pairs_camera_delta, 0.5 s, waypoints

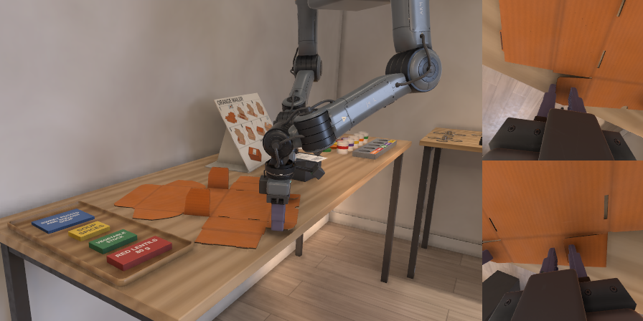R 129 98 1160, -7 100 -2, 17 4 98, 24. L 90 148 949, 0 93 36, 18 -35 92, 26. Base. Camera 402, 2 -97 -24

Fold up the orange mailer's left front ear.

R: position x=+1 y=+4 z=+2 rotation rx=-0.5 ry=-0.1 rz=+0.0 grip=-1 | L: position x=+7 y=-47 z=+23 rotation rx=+1.0 ry=-0.2 rz=-0.4 grip=-2 | base forward=+0 left=+0 turn_left=+0.0
